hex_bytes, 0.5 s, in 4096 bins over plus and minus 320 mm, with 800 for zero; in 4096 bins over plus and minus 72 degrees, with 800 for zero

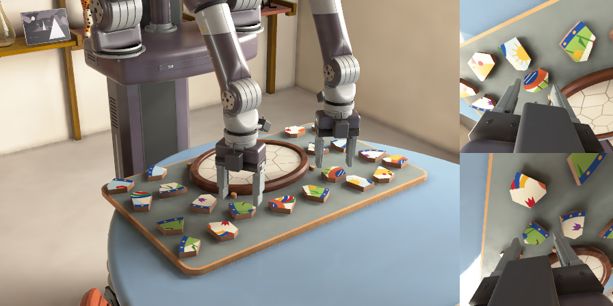R 21 630 1122, 0 100 0, -91 0 40, 68. L 246 631 1290, 0 100 0, -100 0 -7, 63. Base. Camera 688, 0 43 90, 100 0 0

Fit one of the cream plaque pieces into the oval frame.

80080080080080080046D8048018477FF80A7E4546800800800
